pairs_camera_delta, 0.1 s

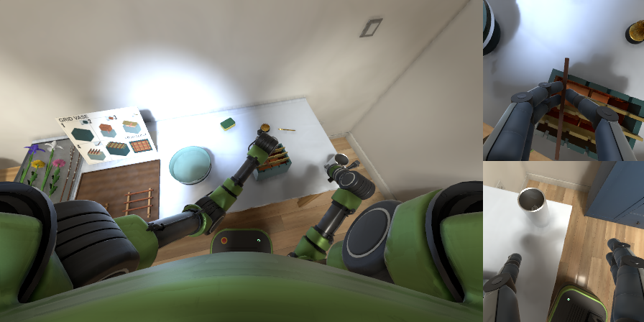R 446 80 744, 49 24 84, 49 72 -49, 126, tips 0 -75 146, 12 74 147, -12 74 147. L 96 -53 872, -27 20 94, 83 -44 33, 1, tips 0 9 145, 12 -9 147, -12 -8 147. Base. Camera 909, 0 -48 -88

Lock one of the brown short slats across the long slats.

R: position x=+0 y=+0 z=+0 index index_x=+0 index_y=+0 index_z=+0 middle middle_x=+0 middle_y=+0 middle_z=+0 | L: position x=+62 y=-12 z=+8 rotation rx=+0.4 ry=+3.7 rz=+5.9 grip=-1 thumb thumb_x=+0 thumb_y=-12 thumb_z=-6 index index_x=+0 index_y=+10 index_z=-4 middle middle_x=+0 middle_y=+10 middle_z=-4 | base forward=+0 left=+0 turn_left=+0.0
